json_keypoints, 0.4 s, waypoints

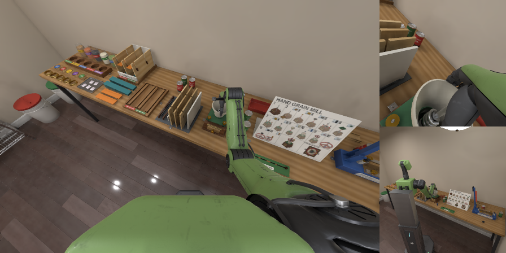R 644 -192 203, 0 0 -100, 99 -11 0, 96, tips 16 -19 119, 21 110 121, 4 109 123, -12 108 121. Base. Head 0 58. Camera 119 0 803, 53 0 -85, 0 -100 0
{"arm": {"points": [644.3, -192.5, 323.0, 586.4, -186.0, 203.1, 701.7, -198.5, 202.8], "thumb": [15.5, -19.1, 118.8], "index": [20.6, 110.3, 121.4], "middle": [4.0, 109.4, 123.3], "ring": [-12.1, 107.8, 120.7]}, "base": [0.0, 0.0, 0.000], "head": [0.000, 1.011]}

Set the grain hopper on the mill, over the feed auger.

{"arm": {"points": [644.5, -192.6, 319.8, 586.7, -186.0, 199.9, 702.0, -198.5, 199.7], "thumb": [13.2, -11.5, 120.5], "index": [19.6, 100.8, 125.1], "middle": [4.3, 104.5, 124.0], "ring": [-10.5, 103.9, 121.7]}}
